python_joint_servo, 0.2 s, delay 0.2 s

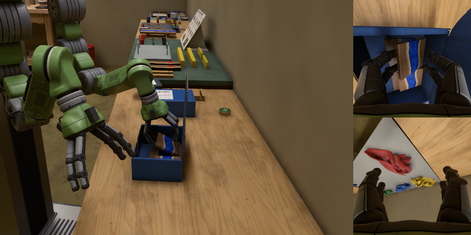R joints 41 -22 69 90 140 133 29, 442 -466 194, 48 -22 -85, 42 91 0, 126, tips 18 -74 147, 18 74 147, -18 74 147, -18 -74 147. L joints -37 3 42 72 122 125 -5, 520 -62 62, 35 4 -94, 93 9 35, 53, tips 18 34 147, 18 -35 147, -18 -35 147, -18 33 147. Torso joints 671. Base. Camera 661 -1048 603, -10 90 -42, 99 12 4
right.servo_j([0.722, -0.388, 1.196, 1.576, 2.437, 2.328, 0.511])
right.gripper.move(0.126)
right.move_thumb(0.018, -0.074, 0.147)
right.move_index(0.018, 0.074, 0.147)
right.move_middle(-0.018, 0.074, 0.147)
right.move_ring(-0.018, -0.074, 0.147)
left.servo_j([-0.652, 0.045, 0.734, 1.251, 2.125, 2.186, -0.096])
left.gripper.move(0.053)
left.move_thumb(0.018, 0.034, 0.147)
left.move_index(0.018, -0.035, 0.147)
left.move_middle(-0.018, -0.035, 0.147)
left.move_ring(-0.018, 0.033, 0.147)
torso.move(0.671)
base.move(0.000, 0.000, 0.000)

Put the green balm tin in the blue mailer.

right.move_thumb(0.019, -0.074, 0.147)
right.move_index(0.018, 0.073, 0.147)
right.move_middle(-0.018, 0.073, 0.147)
right.move_ring(-0.018, -0.073, 0.147)
left.servo_j([-0.623, 0.092, 0.704, 1.190, 2.173, 2.199, -0.112])
left.gripper.move(0.062)
left.move_thumb(0.018, 0.038, 0.146)
left.move_index(0.018, -0.039, 0.147)
left.move_middle(-0.018, -0.039, 0.146)
left.move_ring(-0.018, 0.038, 0.147)
